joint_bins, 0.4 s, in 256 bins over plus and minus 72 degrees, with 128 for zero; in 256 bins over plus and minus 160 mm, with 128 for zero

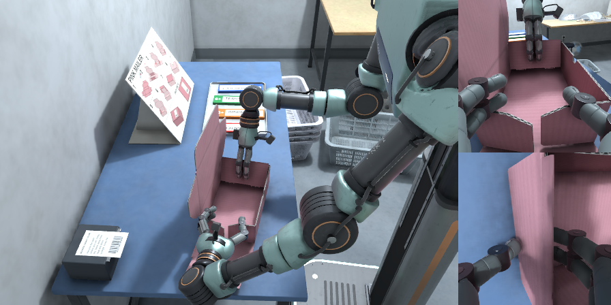R joints 1 -8 90 16 -89 -85, 432 -91 44, 3 41 -91, 7 91 41, 29, tips 0 -23 144, 12 23 146, -12 23 146. L joints 24 12 32 86 -98 -42, 449 135 86, -7 -98 -17, -99 9 -10, 61, tips 0 40 145, 12 -38 147, -12 -38 146. Torso joints 828. Base. Camera 312 783 877, 14 -75 -65, -99 -17 -2

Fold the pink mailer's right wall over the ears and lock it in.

128 128 128 128 128 128 17 128 133 127 128 123 127 128 123 127 127 128 132 129 128 129 134 128 128 128 128 128 128 128 128 128 128 128 128 128
